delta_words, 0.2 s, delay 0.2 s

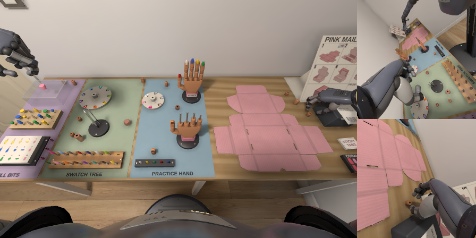R 626 542 418, 11 99 11, -71 0 70, 25, tips 14 27 124, 24 67 125, 6 67 125, -10 40 66, -22 39 60. L -410 267 318, 0 100 0, -100 0 -9, 14, tips 17 -26 106, 17 -68 108, 7 -44 74, -10 -40 66, -21 -39 60. Base. Head 0 56. Camera 590, 0 83 56, 100 0 0

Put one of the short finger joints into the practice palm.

R down 4 away 1 tipaway 0 open 1t500500500i500500500m500500500r500500500l500500500 L away 1 open 1t500500500i500500500m500500500r500500500l500500500
